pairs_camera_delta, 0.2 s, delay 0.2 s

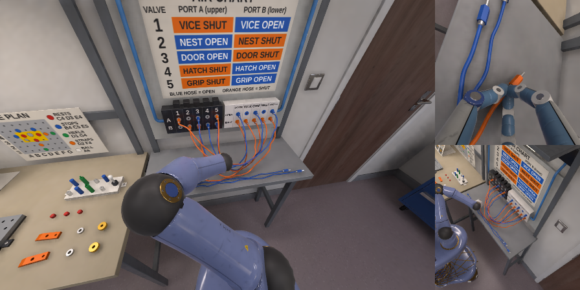R -134 150 723, -61 33 72, 8 -88 47, 0, tips 0 -6 147, 3 3 144, -8 6 147. Base. Head -10 41. Camera 617, 0 -75 -66

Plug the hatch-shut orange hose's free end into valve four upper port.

position x=+2 y=-9 z=-9 rotation rx=+0.0 ry=-0.1 rz=+0.0 grip=+2 thumb thumb_x=+0 thumb_y=+14 thumb_z=-8 index index_x=-11 index_y=-8 index_z=-7 middle middle_x=+17 middle_y=-11 middle_z=-11 | base forward=+0 left=+0 turn_left=+0.0
